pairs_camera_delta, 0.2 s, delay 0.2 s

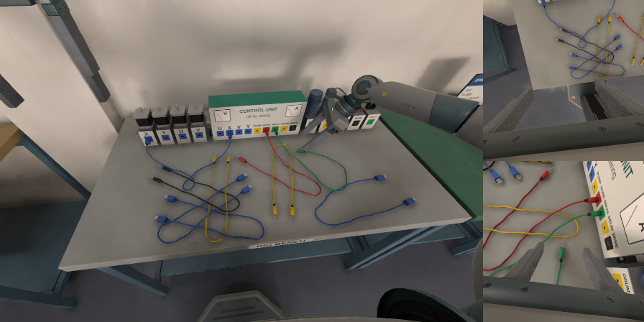R 251 -83 760, -50 51 70, 15 -74 65, 80. L -302 -108 316, 0 66 75, 99 -9 8, 128. Base. Camera 591, 0 -66 -75

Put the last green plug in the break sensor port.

R: position x=+0 y=+12 z=+14 rotation rx=+0.4 ry=+0.3 rz=+0.4 grip=-40 | L: position x=+0 y=+0 z=+0 | base forward=+0 left=+0 turn_left=+0.0
